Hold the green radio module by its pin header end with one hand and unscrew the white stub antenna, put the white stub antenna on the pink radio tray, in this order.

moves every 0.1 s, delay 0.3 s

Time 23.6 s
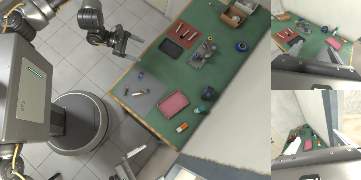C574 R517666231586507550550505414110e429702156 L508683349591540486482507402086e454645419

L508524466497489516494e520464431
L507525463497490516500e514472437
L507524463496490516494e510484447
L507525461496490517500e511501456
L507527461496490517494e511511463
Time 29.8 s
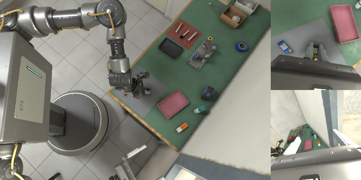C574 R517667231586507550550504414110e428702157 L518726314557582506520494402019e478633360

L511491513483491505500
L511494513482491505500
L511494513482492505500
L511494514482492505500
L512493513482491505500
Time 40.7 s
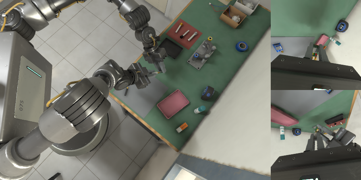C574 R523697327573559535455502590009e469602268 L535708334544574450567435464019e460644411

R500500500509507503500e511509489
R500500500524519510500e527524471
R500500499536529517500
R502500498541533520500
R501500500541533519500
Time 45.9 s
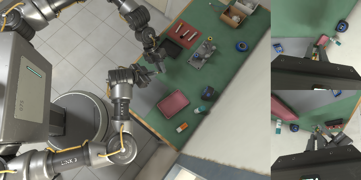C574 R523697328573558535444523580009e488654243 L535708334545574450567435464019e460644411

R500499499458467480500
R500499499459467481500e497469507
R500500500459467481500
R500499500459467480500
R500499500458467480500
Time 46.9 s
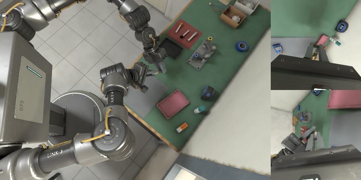C574 R523697328573559535484565425009e485625250 L535708334545574450567435464019e460644411

R500499500459467480500e494489507
R500499500458467480500e497495504
R500499500459467480500e500500500
R500500500459467480500e502503498
R500499500460467480500e503505497
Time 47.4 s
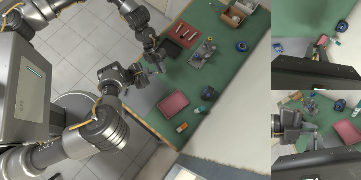C574 R523697327573559535546496411009e480616255 L535708334545574450567435464019e460644411

R500499500460467480500e501501499
R500499500459467480500e499499501
R500499501458467480500e499498501
R499499501459467480500e500500499
R499499500459466480500e501501499
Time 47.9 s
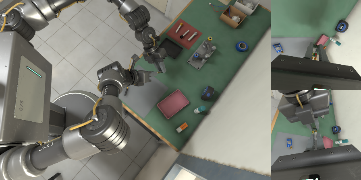C574 R523697327573558535567431473009e481616255 L535708334545574450567435464019e460644411

R499499500458466480500e499498500
R499498500458467480500e499497500
R498499500458467480500
R498499500459467481500
R498499500461468482500
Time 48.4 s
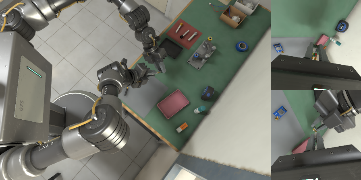C574 R523697327573558535531425559009e480615256 L535708334545574450567435464019e460644411

R498499500465471483500
R498499500469474485500e475475527
R498499499479483490500e473476528
R498498499489492495500
hold
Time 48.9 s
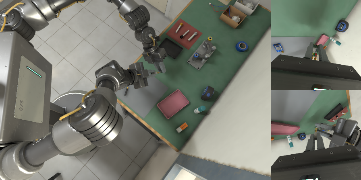C574 R523697328573558535470481594009e475609261 L535708334545574450567435464019e460644412

hold
hold
R500500500500500500500
hold
hold
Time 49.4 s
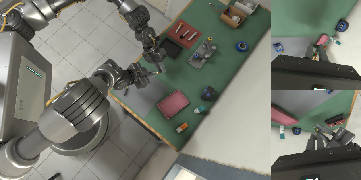C574 R523697327573558535455503589009e468603269 L535708334544574449567435464019e460644412

hold
hold
R500500500
hold
hold
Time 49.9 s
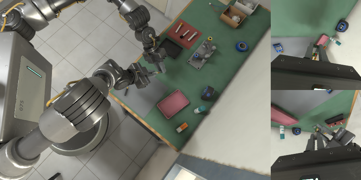C574 R523697328573558535455503589009e469603269 L535708334545574450567435464019e460644411

hold
R499499499500500500510
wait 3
R500500500
R499500500512509505500e516513484
R499500500528521513500e530526467
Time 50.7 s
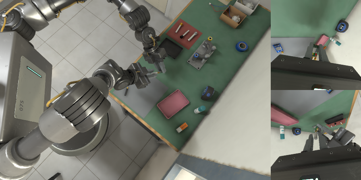C574 R523697327573558535455503589019e469603269 L535708334545574450567435464019e460644411

R500500498539531518500
R502500498542533520500
R500500501542533519500
R500500501541533519500
R500501501542533519500
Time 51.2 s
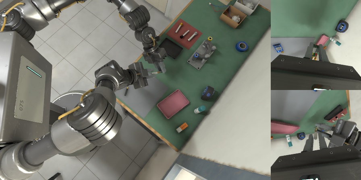C574 R523697327573558535479470593019e477610260 L535708334545574450567435464019e460644411

R502500499542533520500
R501501500542533520500
R500500500542533520500
R500500500542533519500
R500499500542533519500
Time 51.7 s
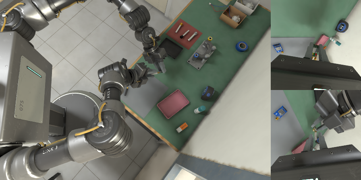C574 R523697327573558535542421545019e484622251 L535708334545574450567435464019e460644411

R500500500542533519500e505525493
R500500500541533519500
R500500500542533520500
R500500500542533520500
R500500500541533519500
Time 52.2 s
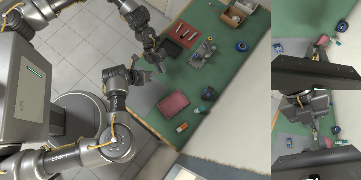C574 R523697327573558535568440457019e488635246 L535708334545574450567435464019e460644411

R500500500541533519500e499524499
R500500500541533519500e501514499
R500500500541533519500e501507500
R499500500541533519500e501501501
R499500500541533519500e501499501
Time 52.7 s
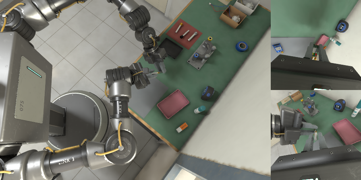C574 R523697327573558535535512407019e489649243 L535708334545574450567435464019e460644411

R500499500542533520500e501499499
R500501500542532520500e499502498
R500500500541532519500e500500500
R500499500542533520500e499498500
R499499500542533520500e499500500
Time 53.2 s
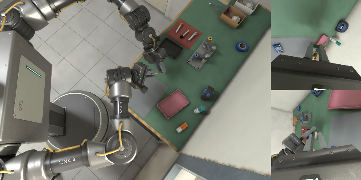C574 R523697327574558535472573438019e488650243 L535708334545574450567435464019e460644411

R500500500541533520500e501502500
R500500500541533520500e500501501
R500500500541533519500e500498502
R500499500542533519500e499503500
R499500500541532519500
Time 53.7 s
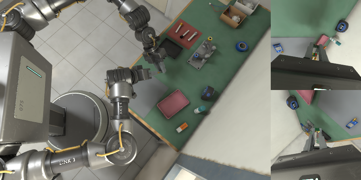C574 R523697327573558535433571522019e489651243 L535708334545574450567435464019e460644411

R500500499531524515500
hold
hold
R499500501500500500489
hold
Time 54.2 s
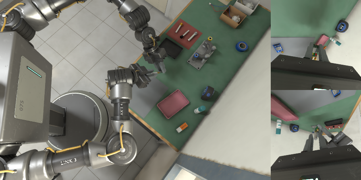C574 R523697327573558535449512585019e488656243 L535708334545574450567435464019e460644411

hold
hold
R500500499499500500497
R500500500489491494500
R500500500473479487500
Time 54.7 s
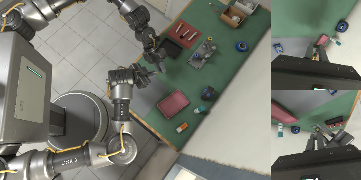C574 R523697328573558535451509587009e488656243 L535708334545574450567435464019e460644411

R499500500462470482500e502472502
R500499499458467481500
R500499500458467481500
R500500499458467480500e498469505
R500500499459467480500
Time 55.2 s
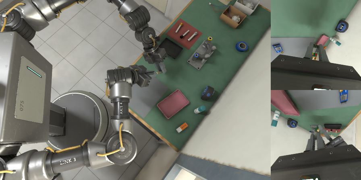C574 R523697328574558535437540566009e488650244 L535708334545574450567435464019e460644411

R500499499459467480500
R500499500458467480500
R500499500458468480500e493471511
R500499500459468480500
R500499500459468481500
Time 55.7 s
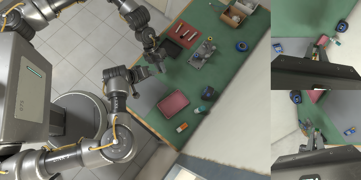C574 R523697328573558535444581483009e488636246 L535708334545574450567435464019e460644411

R500500499458467480500e489471513
R500499499459467480500
R500499500459467480500
R500499500459467480500e492485510
R500499500458467480500e496493505
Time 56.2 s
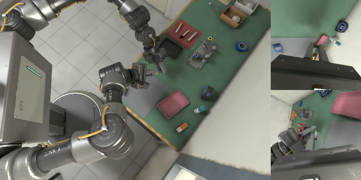C574 R523697328573558535500552414009e484622252 L535708334545574450567435464019e460644411

R500499500459467480500e499498501
R501499500459467480500e501502499
R500499500459467480500e501501498
R500499500459467480500e502503498
R500499500458467480500e501502499
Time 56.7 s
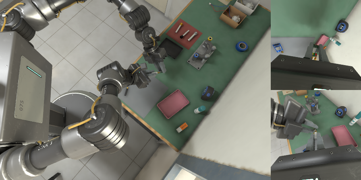C574 R523697327573558535556478420009e480615256 L535708334545574450567435464019e460644411

R500500500459467480500e500500500
R500499500459467480500e499498501
R500499500459467480500e500499500
R499499500458467480500e501502499
R499499500459467481500e500499500
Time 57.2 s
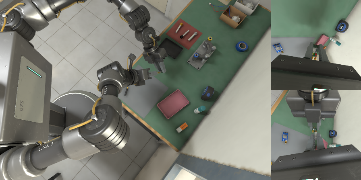C574 R523697327573558535563423495009e481616255 L535708334545574450567435464019e460644411

R499499500459467481500e499498501
R499499500458466480500
R498499500458466480500
R498498500461469481500
R498498500466473484500
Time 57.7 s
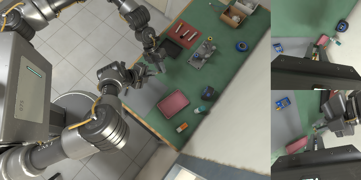C574 R523697327573558535517435574009e480615256 L535708334545574450567435464019e460644411

R498499500471477486500e473474528
R499499499481485491500e473476528
R498499499491493496500
hold
hold
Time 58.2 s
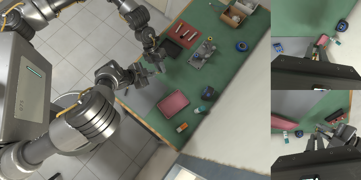C574 R523697327573558535461494592009e473606264 L535708334545574450567435464019e460644412

hold
R500500500500500500500
hold
hold
hold
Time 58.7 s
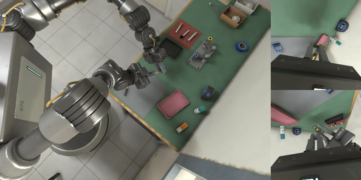C574 R523697327573558535455503589009e468602268 L535708334544574450567435464019e460644411

R500500500
R500500500500500500500
hold
hold
hold
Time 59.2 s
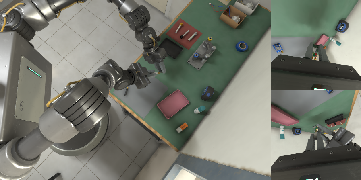C574 R523697327573558535455503589009e469603268 L535708334545574450567435464019e460644411

R499499499500500500510
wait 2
R500500500
R500500500509507504500e511508488
R499500500525519511500e527524471
R500500499537529517500
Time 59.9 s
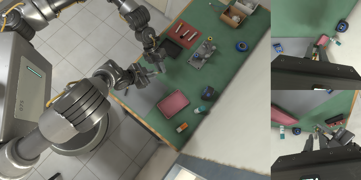C574 R523697327573558535455503589019e469602268 L535708334545574450567435464019e460644411

R501500498542533520500
R501500500541533519500
R499500501541533519500
R500500501541533519500
R501500500542533520500
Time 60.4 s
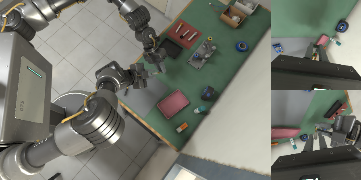C574 R523697327573558535490458590019e478611258 L535708334545574450567435464019e460644411

R501501500542533519500
R500501500542533519500
R500500500541532519500
R500500500542533519500
R500500500542533519500
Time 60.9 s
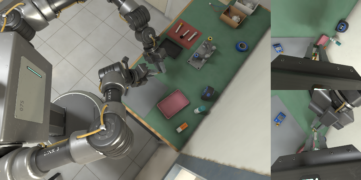C574 R523697327573558535550419531019e484624251 L535708334545574450567435464019e460644411

R500500500542533520500e505523494
R500499500542533520500
R500499500541533519500
R499501500542533519500
R500500500541533519500
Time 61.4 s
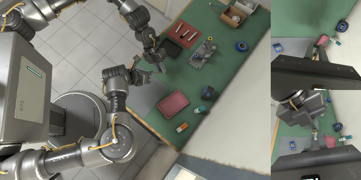C574 R523697327573558535567450445019e488637245 L535708334545574450567435464019e460644411

R500500500541533519500e501518499
R500500500541533519500e501510500
R500500501541532519500e501501499
R500500500542533520500e499500500
R500499500542533520500e499499500
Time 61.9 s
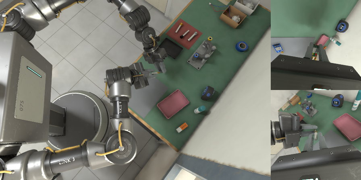C574 R523697327573558535525524406019e489649244 L535708334545574450567435464019e460644411

R499500500541533519500e501501501
R500500500541533519500e501499501
R500500500541533520500e500499501
R500500499542533520500e501501499
R500499500542532519500e500500498
